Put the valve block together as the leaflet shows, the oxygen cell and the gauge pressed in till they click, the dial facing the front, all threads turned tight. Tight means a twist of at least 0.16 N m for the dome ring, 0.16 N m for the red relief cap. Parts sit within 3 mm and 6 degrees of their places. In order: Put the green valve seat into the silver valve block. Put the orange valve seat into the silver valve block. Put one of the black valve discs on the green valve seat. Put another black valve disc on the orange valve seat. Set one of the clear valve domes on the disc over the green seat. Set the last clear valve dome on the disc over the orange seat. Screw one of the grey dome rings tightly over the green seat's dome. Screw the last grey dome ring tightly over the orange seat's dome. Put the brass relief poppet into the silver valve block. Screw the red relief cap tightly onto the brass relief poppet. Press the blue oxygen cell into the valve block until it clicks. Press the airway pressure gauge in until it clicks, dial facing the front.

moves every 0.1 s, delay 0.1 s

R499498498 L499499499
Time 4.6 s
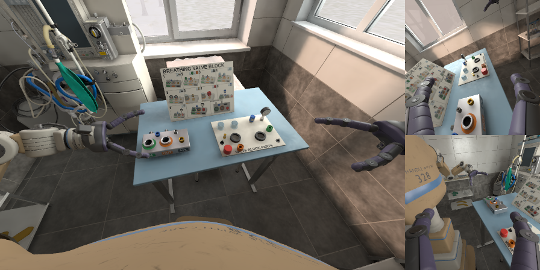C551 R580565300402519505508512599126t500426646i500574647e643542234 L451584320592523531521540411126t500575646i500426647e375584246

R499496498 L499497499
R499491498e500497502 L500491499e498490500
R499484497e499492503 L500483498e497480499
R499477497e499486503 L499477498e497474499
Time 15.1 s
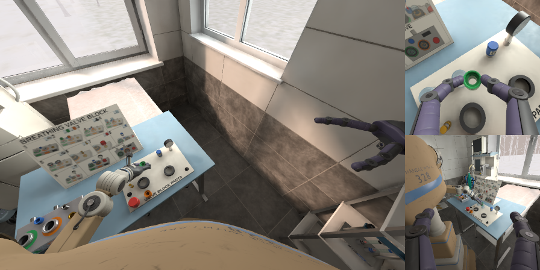C551 R580565300402519505507512599126t500426646i500574647e642550238 L416657326493576565599500511025t500521646i500479646e411605219

L442491475499478500500
L444491474499479500500e495493484
L444492470499479500500e494492483
L446494466500480501500e496491481
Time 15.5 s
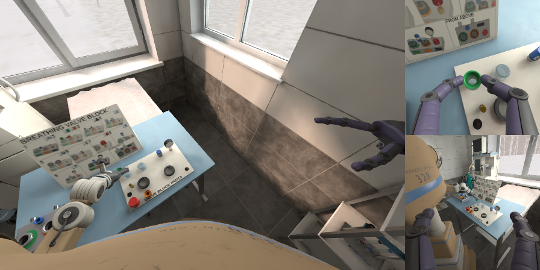C551 R580565300402519505507512599126t500426646i500574647e642550238 L392654314474577559591499541025t500521646i500479646e409602211

L449497463500481501500e499490480
L451498460500482501500e500489479
L453500457501483501500e501488478
L456501456501485501500
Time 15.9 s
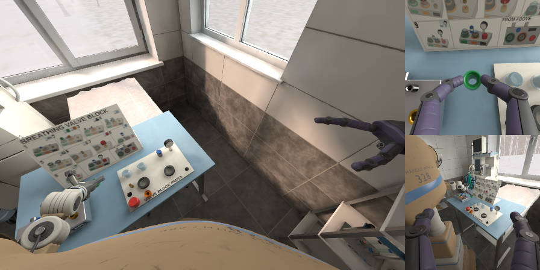C551 R580565300402519505507512599126t500426646i500574647e642550238 L371653298459576550577500564025t500521646i500479646e409597202

L455501454501484501500
L456501455500484501500
L455502455500485501500e499489486
L455501455500485501500e497489488
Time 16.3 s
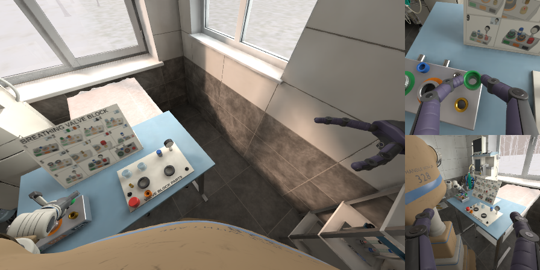C551 R580565300402519505507512599126t500426646i500574647e642550238 L353654279448575540560500580025t500521646i500479646e409592195

L455501454501484501500e498492491
L458502457500485502500e506501498
L461503459500486502500e505504502
L467505466500488501500
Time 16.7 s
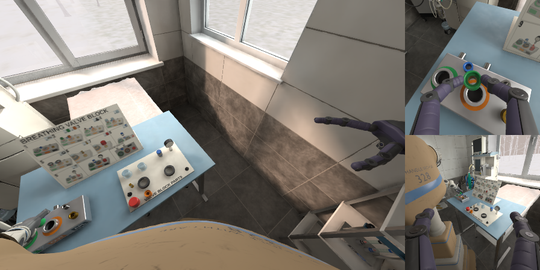C551 R580565300402519505508512599126t500426646i500574647e642550239 L334655260439574528542500591025t500521646i500479646e410591193

L477506477500492501500
L487505487500495501500
L494503494
hold
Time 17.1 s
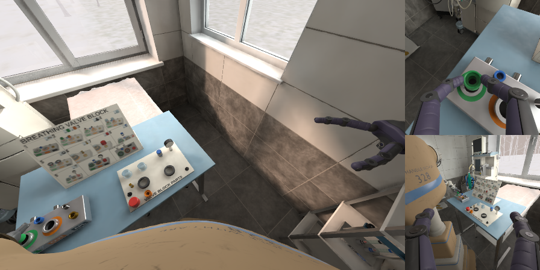C551 R580565300402519505508512599126t500426646i500574647e642550239 L326657251436573522532500595025t500521646i500479646e409591194

hold
hold
hold
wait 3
L500501499
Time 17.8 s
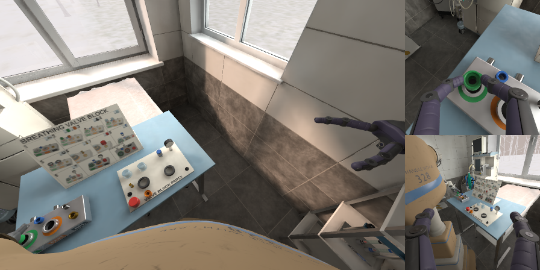C551 R580565300402519505508512599126t500426646i500574647e642550238 L326657251436573521532500595025t500521646i500479646e409592194

L502503499
L502504499
L501504499
L500505499
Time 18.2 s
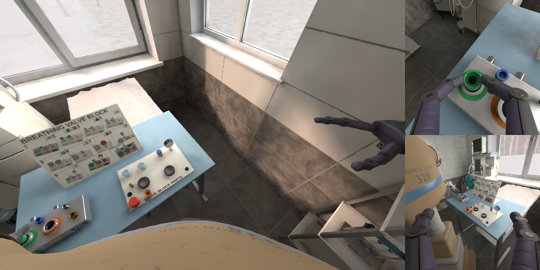C551 R580565300402519505508512599126t500426646i500574647e642550238 L327659251436573521531500595025t500521646i500479646e410592195

L499505499
L499505500
L500505500
L500505499
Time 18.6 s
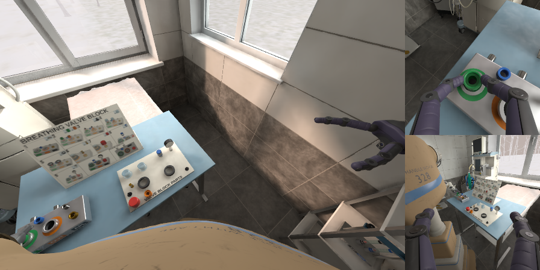C551 R580565300402519505508512599126t500426646i500574647e642550238 L327661251436573521532500595025t500521646i500479646e410593196

L500504499
L499503499
hold
hold
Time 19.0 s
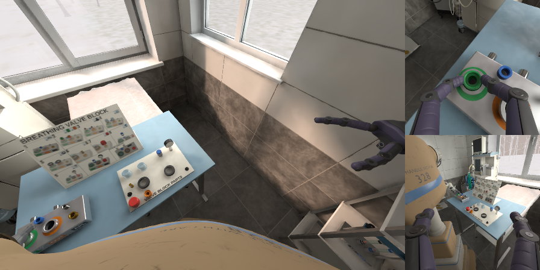C551 R580565300402519505508512599126t500426646i500574647e642550239 L326662251435573521532500595025t500521646i500479646e410593196

L499501500500500499500
hold
hold
L499500499500500500500
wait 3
Lt500492498i500511497
L499501500t500499500i500502500
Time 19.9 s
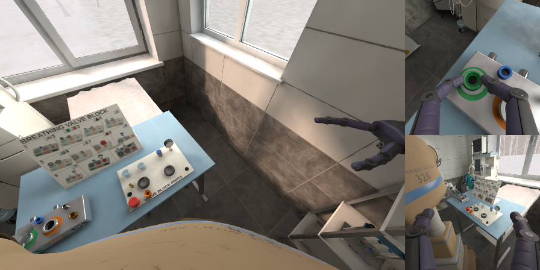C551 R580565300402519505508512599126t500426646i500574647e642550238 L327662251436573521532500595025t500521646i500479646e410593196

L499501500499501500500t500502500i500498500
L499499499t500503499i500496500
L499493499t500507499i500492500
L501486501500501500500t500507500i500491500
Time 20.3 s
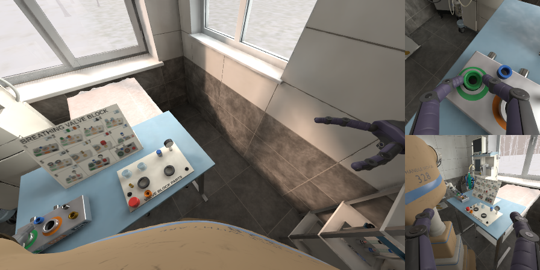C551 R580565300402519505508512599126t500426646i500574647e642550238 L327662251436574521532501595032t500525646i500476646e410593196

L511482506500505499500i500494500
L524482513500510499500i500498500
L538488521500515499500e511492486
L548496527500519499500e512493488
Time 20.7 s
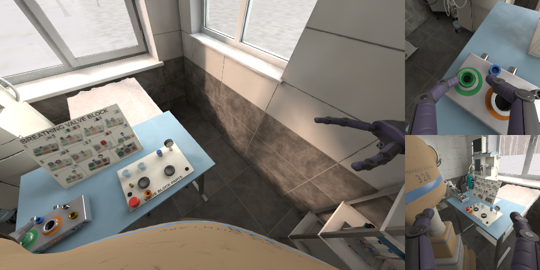C551 R580565300402519505508512599126t500426646i500574647e642550238 L334655255439574527541501591045t500531646i500470646e413590191

L553501531500521499500
L552503531500521498500
L553504531500522498500
L552504530500522499500
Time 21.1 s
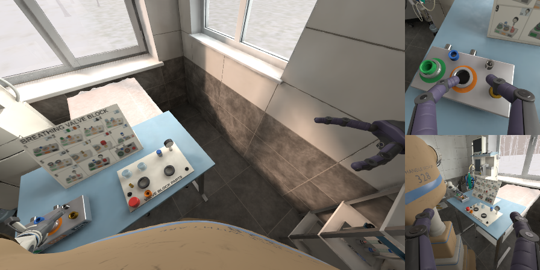C551 R580565300402519505508512599126t500426646i500574647e642550239 L356656269450575543566501575045t500531646i500470646e418590189

L553504528500523499500
L554504526499523498500
L555506523499524498500e498500500
L555506521499525499500e496500501
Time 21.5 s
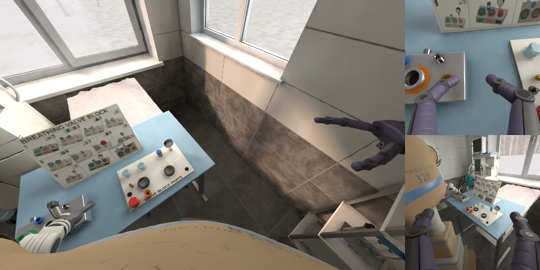C551 R580565300402519505508512599126t500426646i500574647e642550238 L380658281468577556587501549045t500531646i500470646e421590189

L556506517499525499500e495501502
L558506516499526499500e495503505
L557507515499526499500
L557507515499526499500
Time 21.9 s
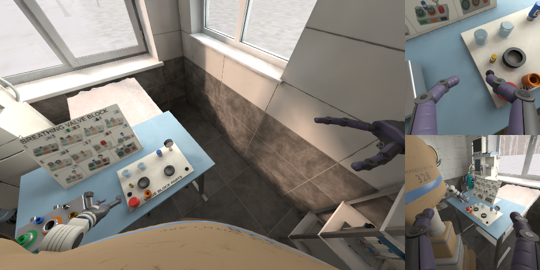C551 R580565300402519505508512599126t500426646i500574647e642550238 L405661290491578562599501514045t500531646i500470646e419592191

L553508514499524499500
L548509513499522499500
L535510509499517499500
L521510505499511499500
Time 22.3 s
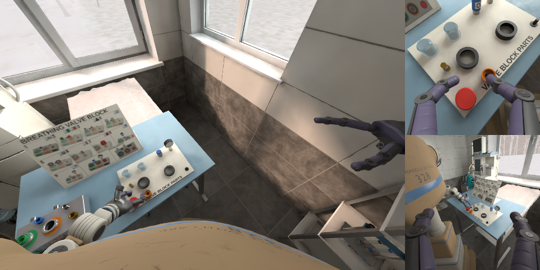C551 R580565300402519505508512599126t500426646i500574647e642550238 L427665296512579560598501480045t500531646i500470646e418597198

L510506502
hold
hold
hold
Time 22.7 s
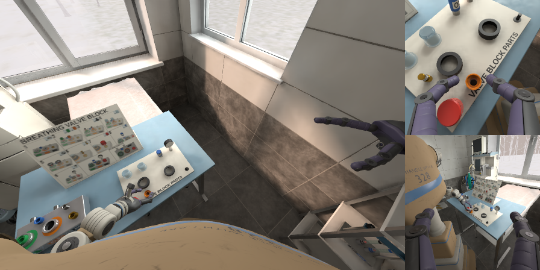C551 R580565300402519505507512599126t500426646i500574647e642550238 L432667297516579559597500474045t500531646i500470646e417598199

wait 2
L498499499
hold
L498499499
L498499499500501500500
hold
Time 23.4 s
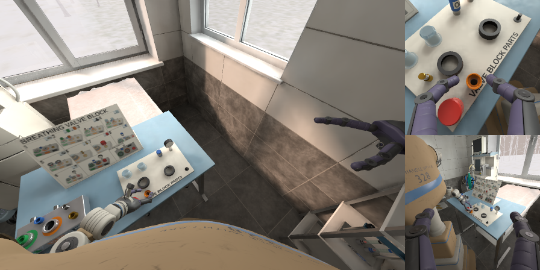C551 R580565300402519505507512599126t500426646i500574647e642550238 L431667297516579559596500473045t500531646i500470646e417598199

L499499499
L499503499
L500509499
L500513499
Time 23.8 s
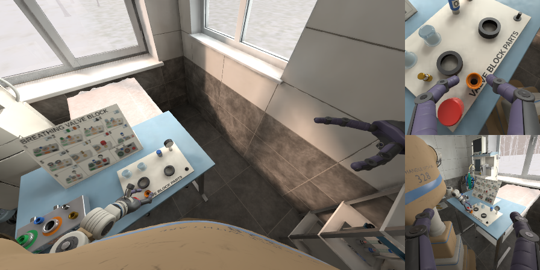C551 R580565300402519505507512599126t500426646i500574647e642550238 L431669297516579559596500473045t500531646i500470646e417598200

L500513499
L500508499
L500503499
hold
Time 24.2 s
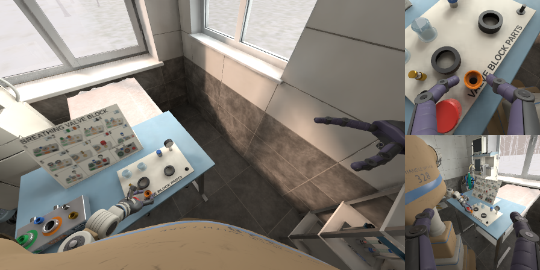C551 R580565300402519505508512599126t500426646i500574647e642550238 L432673297516579559596500473045t500531646i500470646e418599201

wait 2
Lt500495500i500504500
hold
Lt500495500i500504500
Lt500495500i500504500
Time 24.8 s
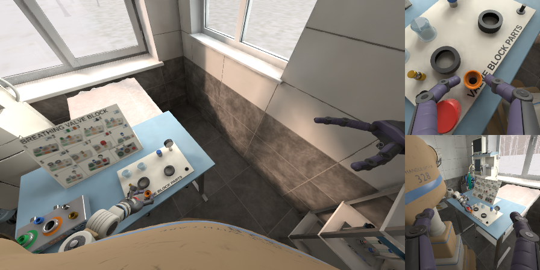C551 R580565300402519505508512599126t500426646i500574647e642550238 L432673297516579559596500473037t500527646i500473646e418599201

Lt500495500i500504500
Lt500496500i500504500
Lt500495500i500504500
Lt500498499i500504499
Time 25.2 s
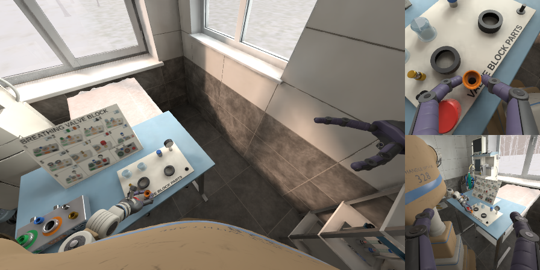C551 R580565300402519505507512599126t500426646i500574647e642550238 L432673297516579559596500473029t500522646i500476646e418599201

Lt500493498i500511497
Lt500489496i500518494
L499497499t500488495i500518493
L499492499t500486495i500519493
